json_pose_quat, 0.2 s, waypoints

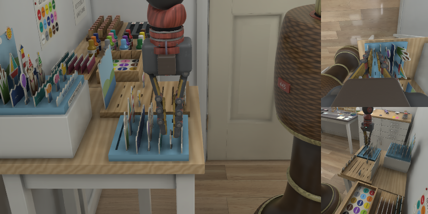R 610 239 868, -1 0 -100, 95 -31 0, 13. Camera 808 943 1261, -22 -87 -43, -96 26 -4
{"arm": {"position": [0.610, 0.239, 0.868], "rotation": [0.001, -0.811, -0.585, 0.003], "gripper": 0.013}}

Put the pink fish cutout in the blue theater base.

{"arm": {"position": [0.607, 0.204, 0.919], "rotation": [0.002, -0.809, -0.588, 0.000]}}
